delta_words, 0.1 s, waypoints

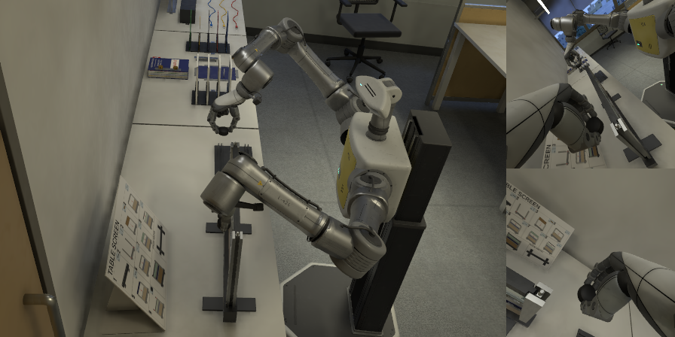R -14 948 1439, 2 100 2, -100 2 -1, 27, tips 15 29 134, 26 73 135, 7 72 135, -11 47 60. L 7 915 951, 1 100 7, 7 7 -100, 28, tips 15 -28 134, 26 -72 135, 7 -73 135, -11 -46 60. Base. Camera 1317, 6 61 79, 100 -9 0

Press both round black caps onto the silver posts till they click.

R right 14 up 15 near 24 cw 1 close 15t500520494i498490498m500492497r500499500 L right 12 up 8 near 2 cw 1 tipright 1 close 15t501479494i498511497m499510496r500500500 B500500500
